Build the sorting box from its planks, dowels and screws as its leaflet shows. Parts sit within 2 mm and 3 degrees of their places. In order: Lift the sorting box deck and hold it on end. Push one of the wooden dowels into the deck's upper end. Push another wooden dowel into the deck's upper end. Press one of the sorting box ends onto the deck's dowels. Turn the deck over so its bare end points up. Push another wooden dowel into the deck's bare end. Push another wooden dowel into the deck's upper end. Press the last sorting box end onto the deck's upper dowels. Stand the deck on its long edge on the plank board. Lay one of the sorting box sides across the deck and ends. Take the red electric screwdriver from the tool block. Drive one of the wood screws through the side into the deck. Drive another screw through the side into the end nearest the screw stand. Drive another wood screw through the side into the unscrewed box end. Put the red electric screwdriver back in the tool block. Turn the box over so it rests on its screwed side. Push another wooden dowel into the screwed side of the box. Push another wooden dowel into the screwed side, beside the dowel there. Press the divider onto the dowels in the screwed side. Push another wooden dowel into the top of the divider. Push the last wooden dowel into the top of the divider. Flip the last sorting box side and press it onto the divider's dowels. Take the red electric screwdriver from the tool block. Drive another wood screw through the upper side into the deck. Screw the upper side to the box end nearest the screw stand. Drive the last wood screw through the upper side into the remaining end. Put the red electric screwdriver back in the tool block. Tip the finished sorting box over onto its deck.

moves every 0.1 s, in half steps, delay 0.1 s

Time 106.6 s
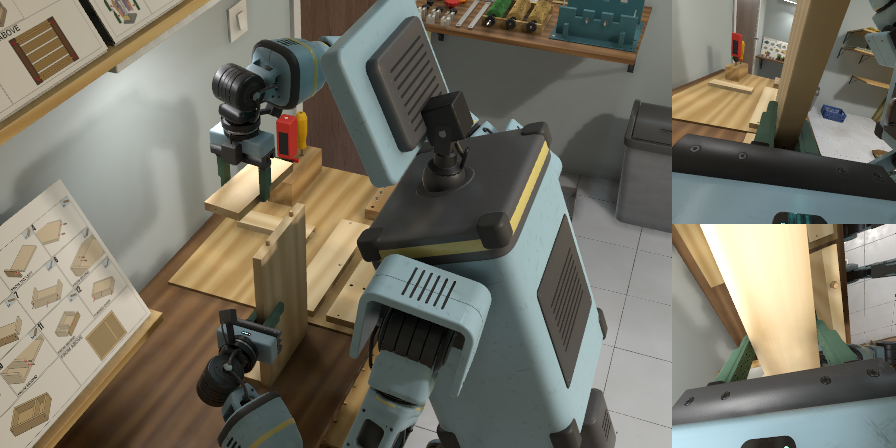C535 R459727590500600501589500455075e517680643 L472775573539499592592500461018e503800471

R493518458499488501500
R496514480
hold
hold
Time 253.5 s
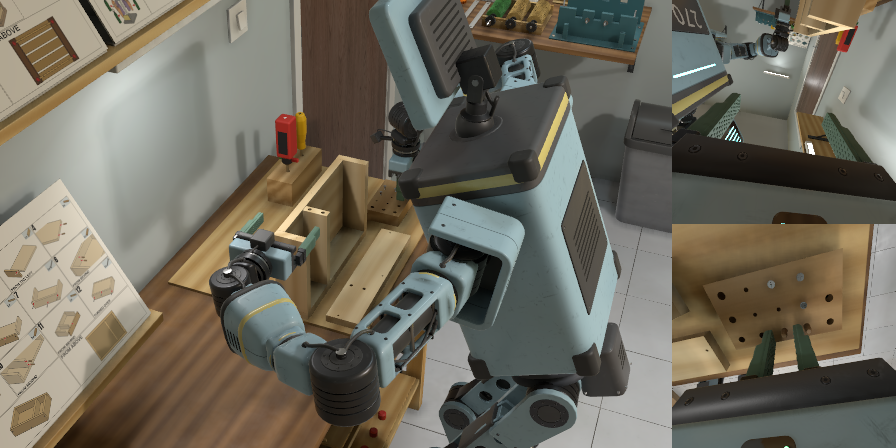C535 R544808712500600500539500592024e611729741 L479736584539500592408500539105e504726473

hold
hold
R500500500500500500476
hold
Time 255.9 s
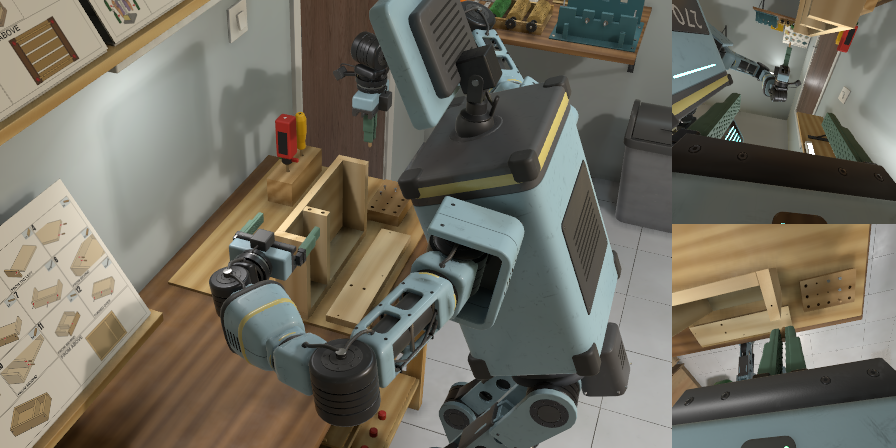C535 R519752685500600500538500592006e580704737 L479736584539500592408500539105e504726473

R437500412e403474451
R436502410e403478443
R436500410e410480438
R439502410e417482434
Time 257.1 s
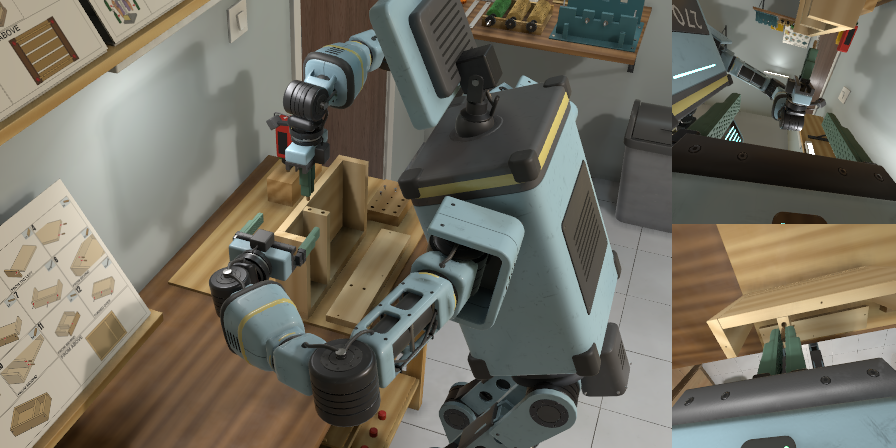C535 R486757638500600500538500592006e532697700 L479736584539500592408500539105e504726473

hold
hold
hold
R500506500e500496497
R503512500
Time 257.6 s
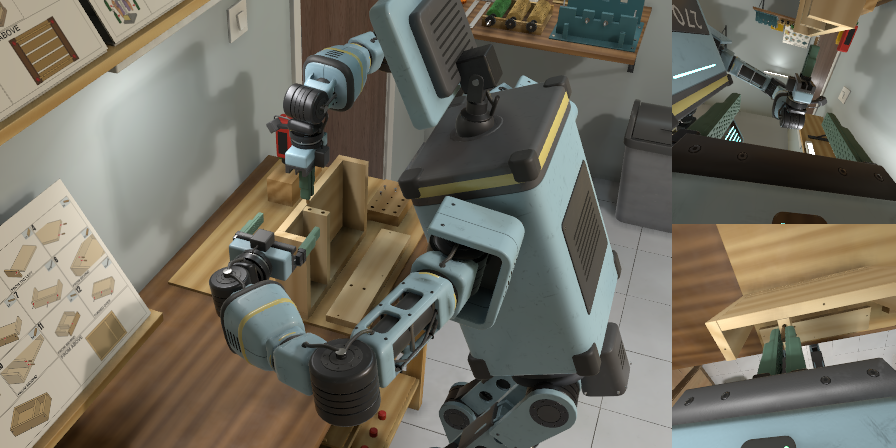C535 R486758638500600500538500592006e531698700 L479736584539500592408500539105e504726473

R506516497
R504518498
R501520499
R500520500
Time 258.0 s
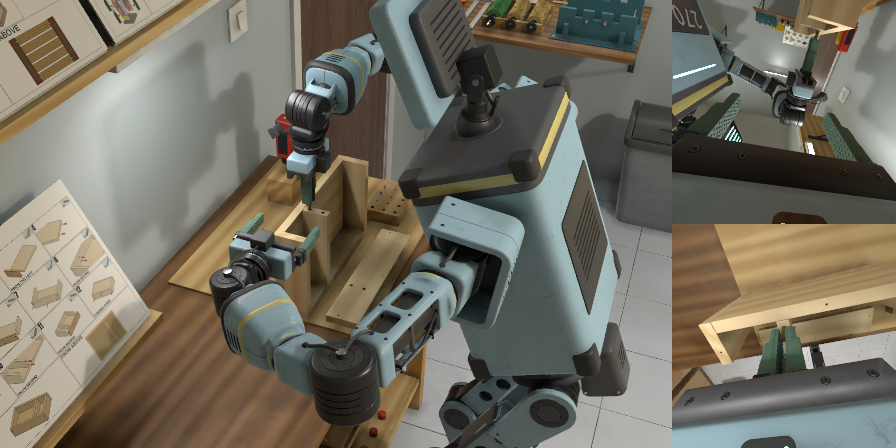C535 R487762637500600500538500593006e531699701 L479736584539500592408500539105e504726473

R500516500
R499514501
R500512500
hold
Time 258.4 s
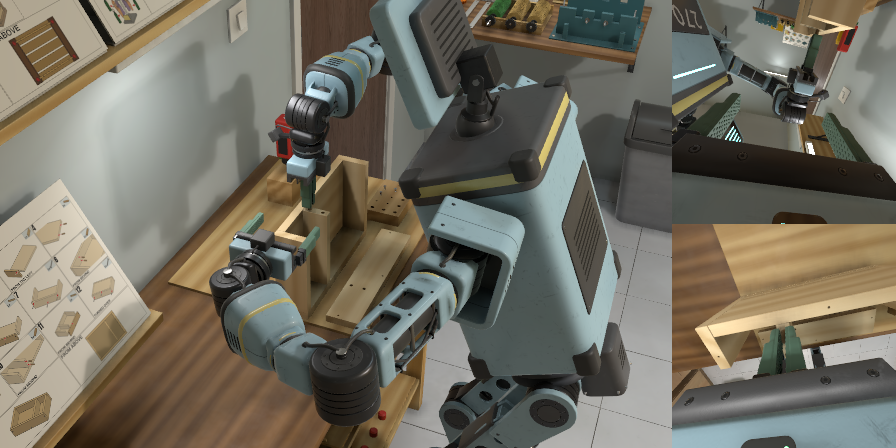C535 R487764637500600500538500592006e531700701 L479736584539500592408500539105e504726473

hold
hold
hold
R500500500
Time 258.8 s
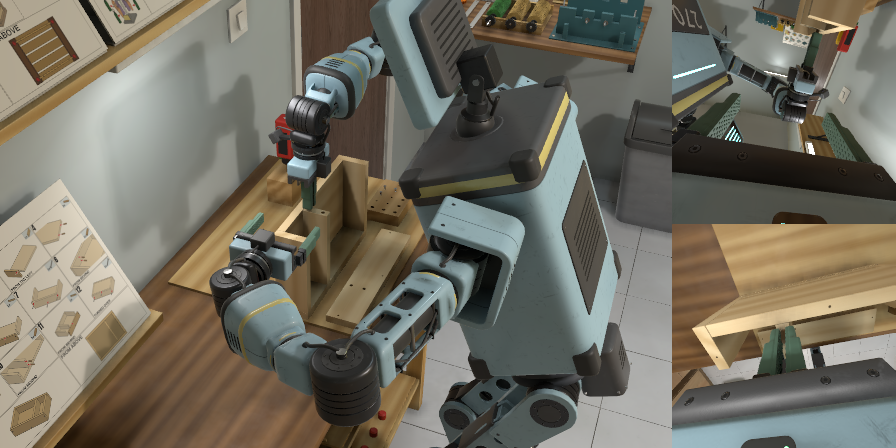C535 R487764637500600500538500592006e531700701 L479736584539500592408500539105e504726473

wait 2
L500500500
hold
R500500500
hold
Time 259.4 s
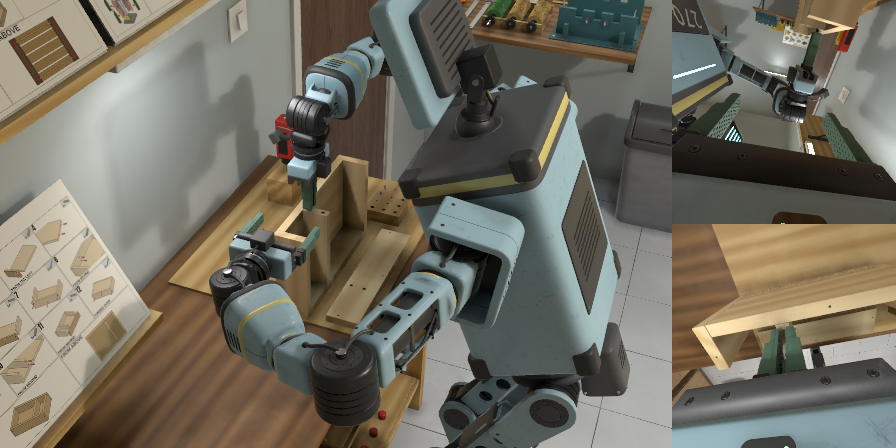C535 R487764637500600500538500593006e531700701 L479736584539500592408500539105e504726473

hold
hold
R500500500
hold
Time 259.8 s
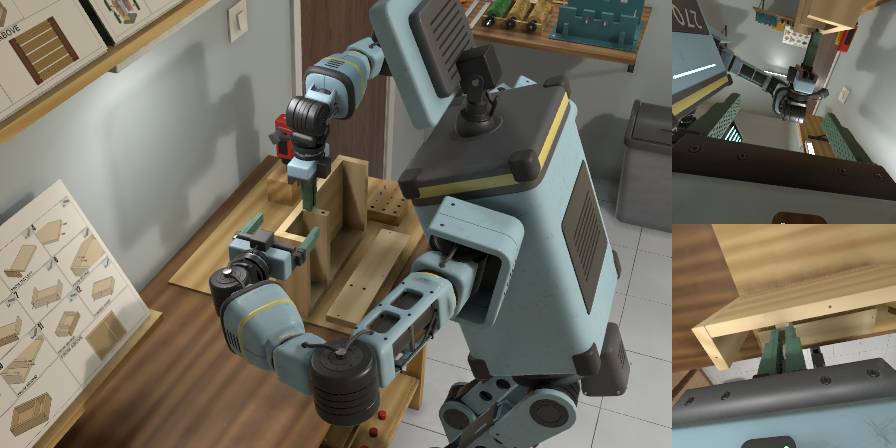C535 R487765637500600500538500592006e531701701 L479736584539500592408500539105e504726473

hold
hold
hold
hold
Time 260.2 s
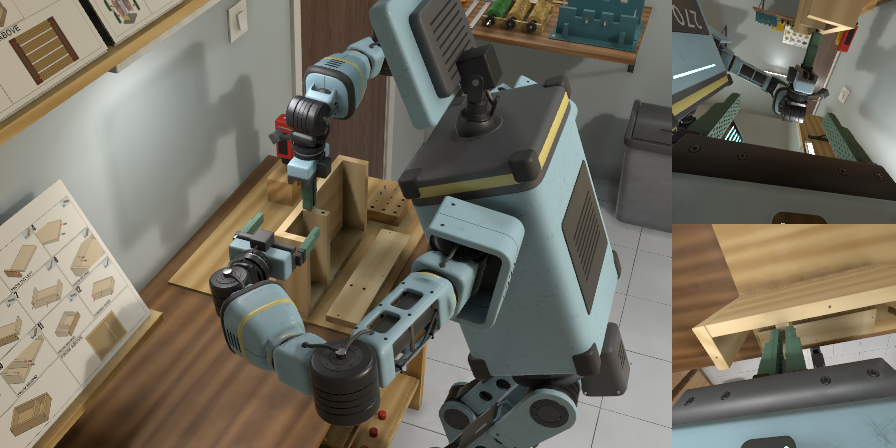C535 R487765637500600500538500592006e531701701 L479736584539500592408500539105e504726473

hold
hold
R500500500500500500514
hold
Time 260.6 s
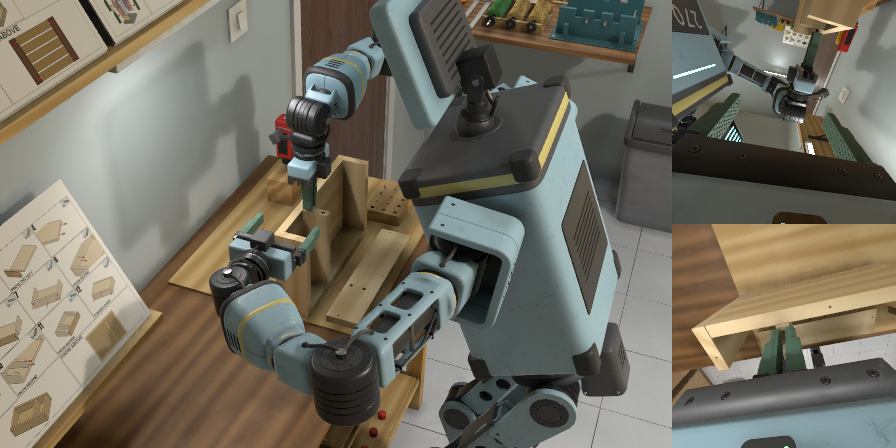C535 R487765637500600500538500592006e531701701 L479736584539500592408500539105e504726473

hold
hold
R500498500
R500488500
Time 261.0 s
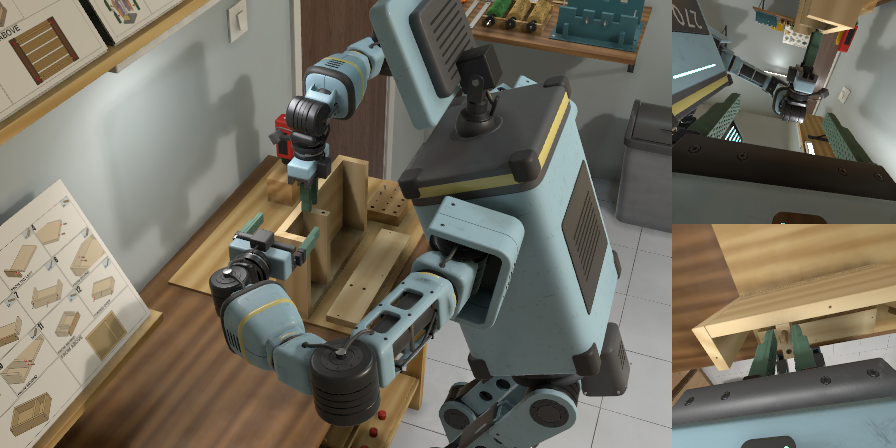C535 R487765637500600500538500593020e531701701 L479736584539500592408500539105e504726473

R497476500
R499470501
R500470500
R500480500
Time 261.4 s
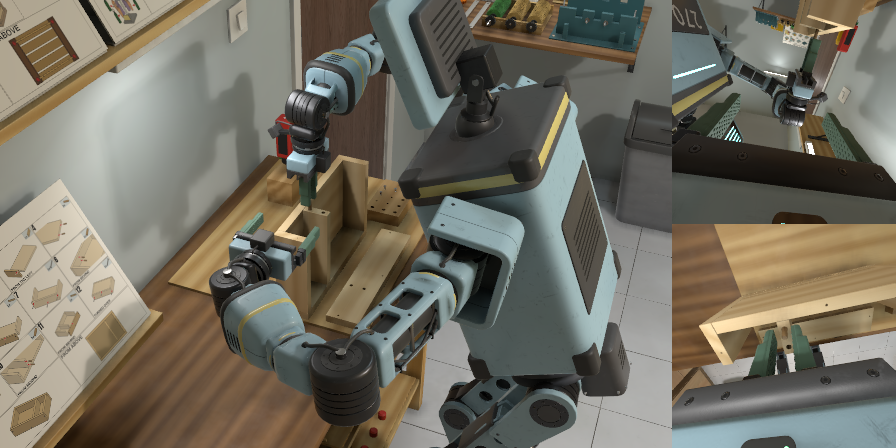C535 R487760637500600500538500593020e531699701 L479736584539500592408500539105e504726473

hold
hold
R500500500500500500480
hold
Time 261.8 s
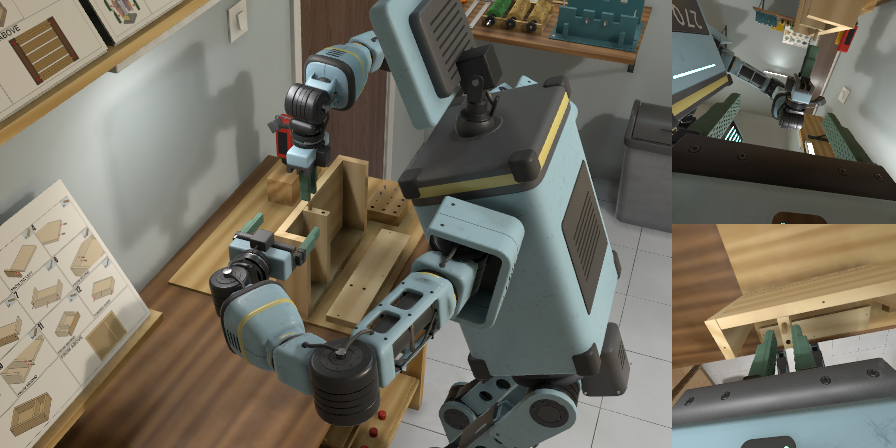C535 R487758637500600500538500593020e532698701 L479736584539500592408500539105e504726473

hold
hold
R500502500
R500506500
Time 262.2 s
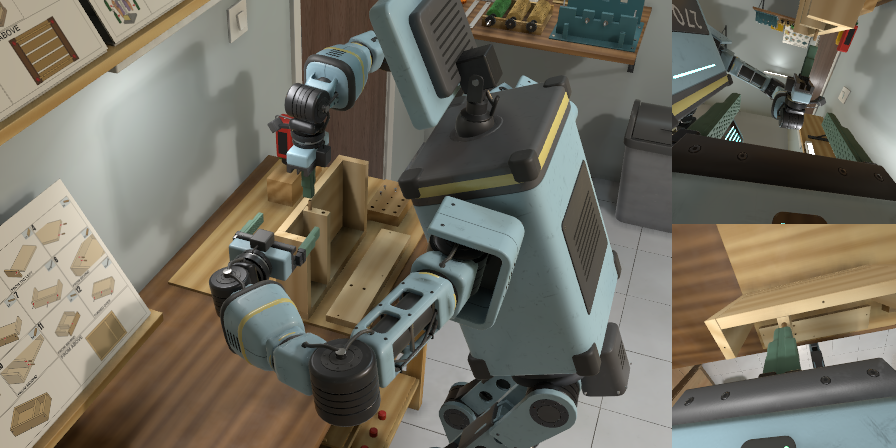C535 R487758637500600500538500593000e532698701 L479736584539500592408500539105e504726473

R500512500
R500520500
R500524500
R500524500
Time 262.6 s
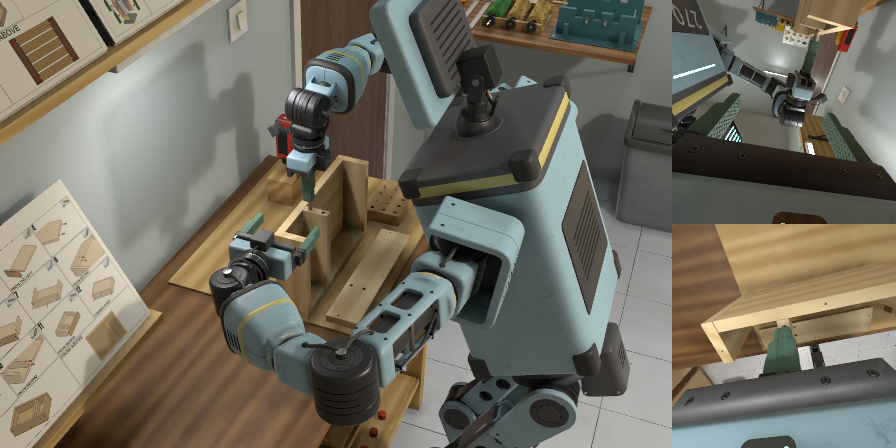C535 R487760637500600500538500592000e531699701 L479736584539500592408500539105e504726473

R500530500
R500536500
R500540500
R500540500
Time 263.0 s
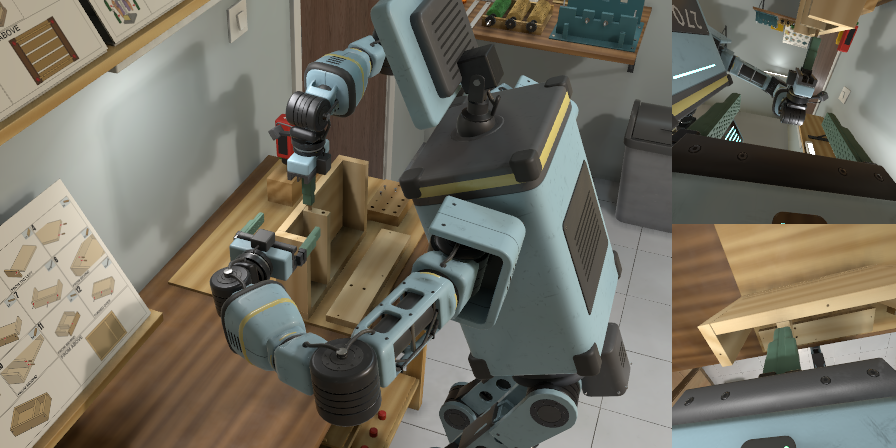C535 R487762637499600500538500592000e531700701 L479736584539500592408500539105e504726473

R500540500
hold
hold
R501536501
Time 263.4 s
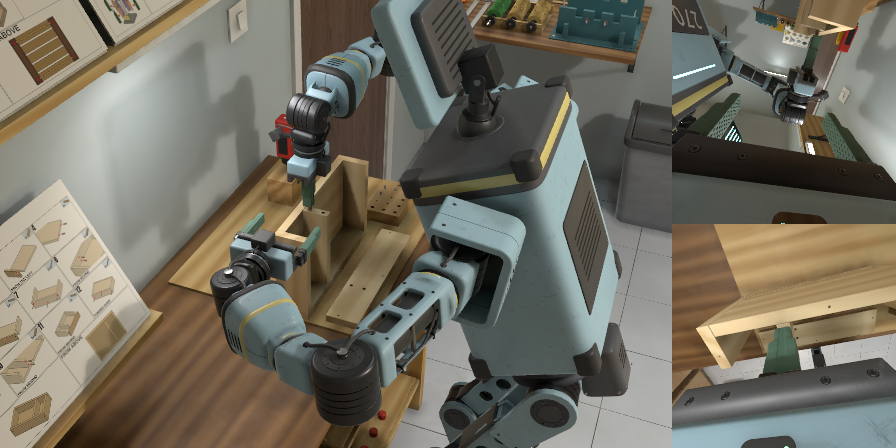C535 R487763637499600500538501592000e531701701 L480736584539500592408500539105e504726473

hold
hold
hold
hold
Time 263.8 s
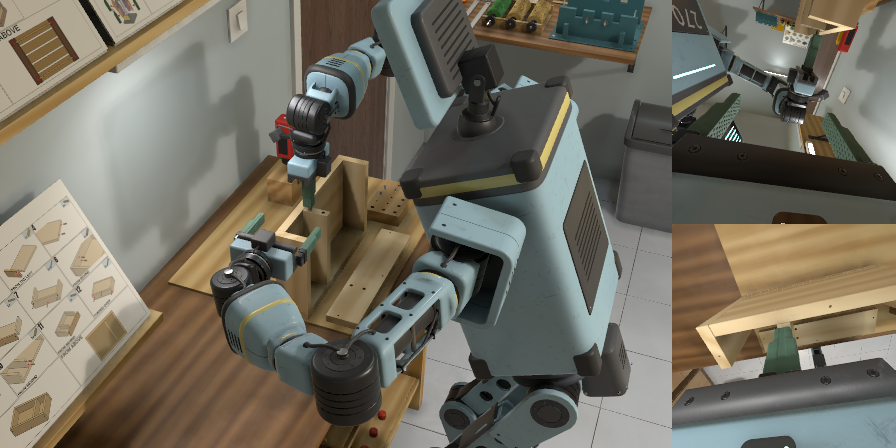C535 R487764637499600499538501592000e531701701 L480736584539500592408500539105e504726473

R500524503
R503512506
R502492504e504488498
R506470511
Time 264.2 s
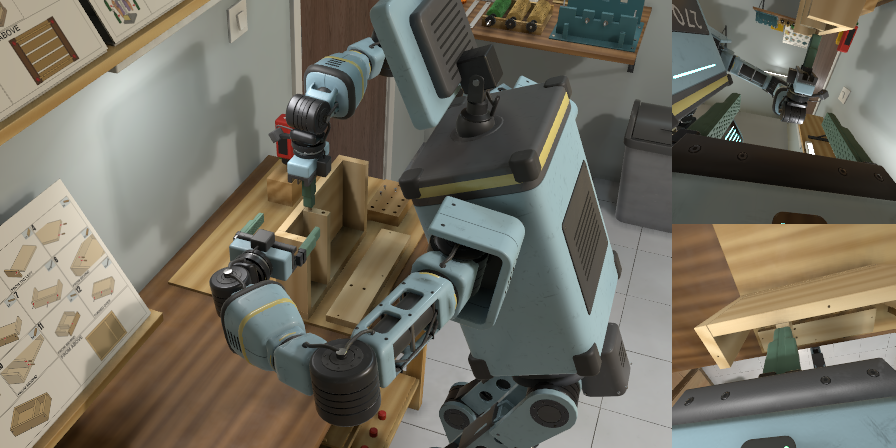C535 R487764637500600500538500593000e531701701 L479736584539500592408500539105e504726473

R522458532
R540468557
R552480576
R556488584e569498572
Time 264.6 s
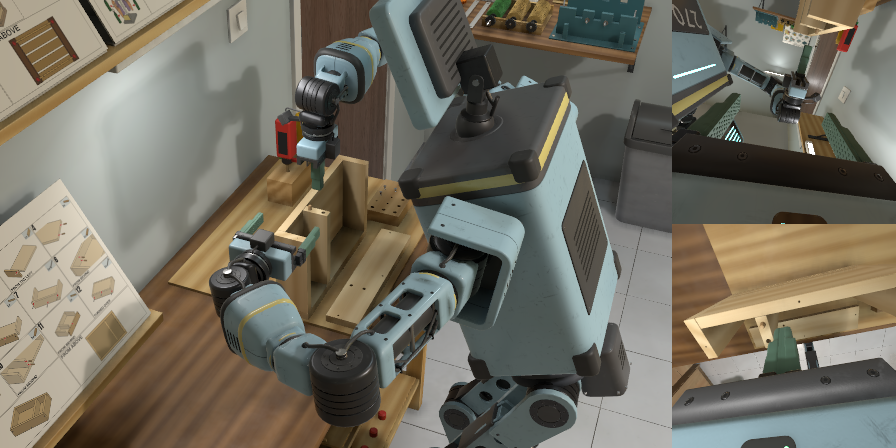C535 R492757644500600500538500593000e537697707 L479735583539500592408500539105e504726473

R558492587e575502569
R560492585e580506566
R560492585e584510562
R558492587e588510555
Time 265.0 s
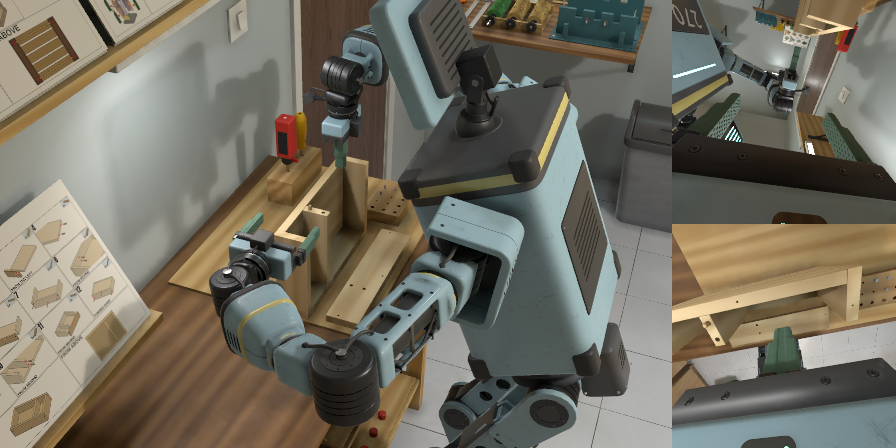C535 R506754665500600500538500593000e553698723 L479735584539500592408500539105e504726473

R558494587
R558494584
R557500583501502499500
R554508577
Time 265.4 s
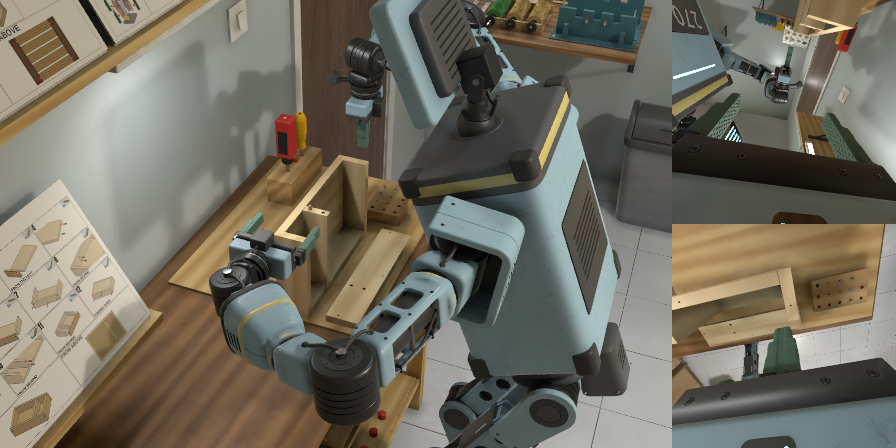C535 R517753681500600500538500593000e573702735 L479736584539500592408500539105e504726473

R551522572
R548534566
R546550559
R542562552500500500524
